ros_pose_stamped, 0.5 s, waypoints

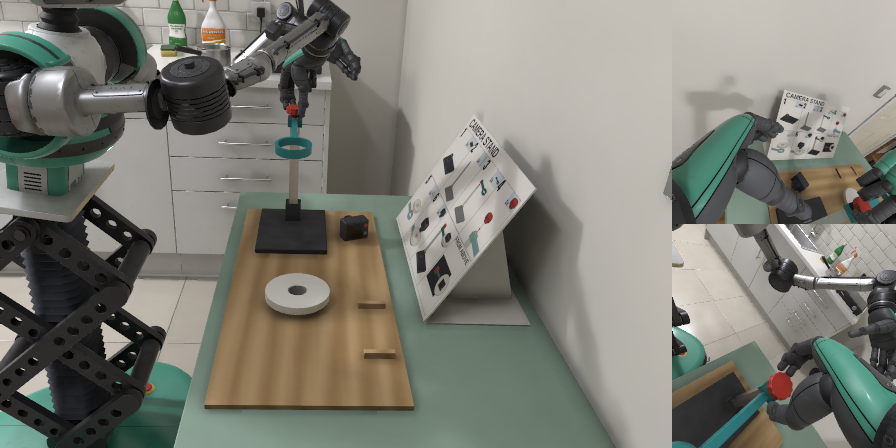R 479 77 281, -1 0 -100, -43 90 0, 43, tips 15 18 124, 23 76 125, 6 75 125, -10 40 66, -22 39 60. L 555 263 331, -2 -89 -46, -100 0 5, 96, tips 15 12 123, 21 -106 124, 4 -106 125, -13 -107 122, -28 -104 102. Base. Camera 508 -1166 622, 5 90 -44, 100 -3 5
right_pose: {position: {x: 0.4788, y: 0.0771, z: 0.2810}, orientation: {x: 0.222, y: -0.975, z: -0.001, w: 0.002}}
right_gripper: {position: 0.0428}
right_thumb: {thumb_x: 0.0148, thumb_y: 0.0179, thumb_z: 0.1242}
right_index: {index_x: 0.0234, index_y: 0.0761, index_z: 0.1248}
right_middle: {middle_x: 0.0058, middle_y: 0.0755, middle_z: 0.1250}
right_ring: {ring_x: -0.0102, ring_y: 0.0403, ring_z: 0.0660}
right_little: {little_x: -0.0217, little_y: 0.0387, little_z: 0.0597}
left_pose: {position: {x: 0.5553, y: 0.2633, z: 0.3310}, orientation: {x: 0.612, y: -0.595, z: 0.354, w: 0.382}}
left_gripper: {position: 0.0960}
left_thumb: {thumb_x: 0.0151, thumb_y: 0.0120, thumb_z: 0.1231}
left_index: {index_x: 0.0211, index_y: -0.1056, index_z: 0.1242}
left_middle: {middle_x: 0.0040, middle_y: -0.1062, middle_z: 0.1253}
left_ring: {ring_x: -0.0126, ring_y: -0.1069, ring_z: 0.1215}
left_little: {little_x: -0.0281, little_y: -0.1044, little_z: 0.1022}
base: {forward: 0.0000, left: 0.0000, turn_left: 0.000}

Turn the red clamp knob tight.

right_pose: {position: {x: 0.4781, y: 0.0781, z: 0.2805}, orientation: {x: 0.476, y: -0.880, z: -0.003, w: 0.001}}
right_gripper: {position: 0.0288}
right_thumb: {thumb_x: 0.0149, thumb_y: 0.0255, thumb_z: 0.1242}
right_index: {index_x: 0.0234, index_y: 0.0694, index_z: 0.1248}
right_middle: {middle_x: 0.0065, middle_y: 0.0665, middle_z: 0.1250}
right_ring: {ring_x: -0.0102, ring_y: 0.0404, ring_z: 0.0655}
right_little: {little_x: -0.0215, little_y: 0.0386, little_z: 0.0596}
left_pose: {position: {x: 0.5551, y: 0.2637, z: 0.3305}, orientation: {x: 0.612, y: -0.595, z: 0.354, w: 0.383}}
base: {forward: 0.0000, left: -0.0001, turn_left: 0.000}
